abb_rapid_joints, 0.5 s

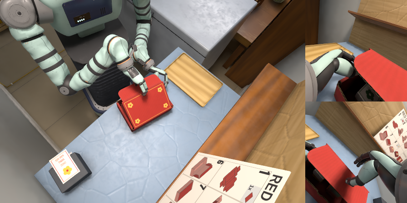R joints 48 6 -46 119 43 -136 101, 441 41 186, 25 3 -97, 96 13 26, 47, tips 13 9 104, 17 69 105, 4 69 105. L joints 1 14 -32 124 -27 -78 153, 455 158 97, 84 -36 -41, -39 -92 0, 0, tips 13 -33 104, 21 -45 105, 3 -44 104. Torso joints 229. Base. Camera 722 -144 903, -26 26 -93, 52 85 9
T_ROB_R: MoveAbsJ [47.6,5.9,-46.1,119.5,42.6,-135.7,100.7], vmax, fine, tool0;
T_ROB_R: g_MoveTo 47.1;
T_ROB_R: Set_thumb [12.7,9.2,104.2];
T_ROB_R: Set_index [17.5,69.1,105.2];
T_ROB_R: Set_middle [3.5,68.7,105.3];
T_ROB_L: MoveAbsJ [1.0,14.5,-32.4,124.3,-26.7,-77.6,153.3], vmax, fine, tool0;
T_ROB_L: g_MoveTo 0.0;
T_ROB_L: Set_thumb [13.4,-33.1,104.0];
T_ROB_L: Set_index [21.0,-45.3,105.2];
T_ROB_L: Set_middle [3.3,-44.2,104.4];
Set_torso [228.7];
Set_base [0.0,0.0,0.0];

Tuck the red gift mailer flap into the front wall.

T_ROB_R: MoveAbsJ [44.5,-0.6,-43.5,115.2,41.8,-142.7,104.5], vmax, fine, tool0;
T_ROB_R: Set_thumb [12.8,8.7,104.1];
T_ROB_R: Set_index [17.7,69.7,104.9];
T_ROB_L: MoveAbsJ [-1.7,15.8,-32.6,126.6,-27.7,-74.8,150.9], vmax, fine, tool0;
T_ROB_L: g_MoveTo 6.1;
T_ROB_L: Set_thumb [13.5,-29.3,104.1];
T_ROB_L: Set_index [18.1,-49.6,105.3];
T_ROB_L: Set_middle [2.9,-48.1,104.6];
Set_base [0.1,0.0,0.0];
